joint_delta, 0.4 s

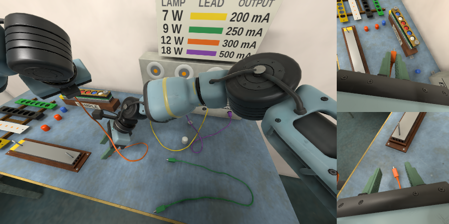R joints 132 -11 -120 75 -17 34 -74, 411 239 60, -31 65 -69, 90 43 0, 55. L joints 160 46 -114 124 74 -102 -64, 506 306 254, 49 53 -69, 73 -68 0, 12. Torso joints 358. Base. Head 0 46. Camera 212 0 460, 70 0 -72, 0 -100 0

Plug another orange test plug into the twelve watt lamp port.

R487498499489495506491480 L500500500500500500500488 B500500500
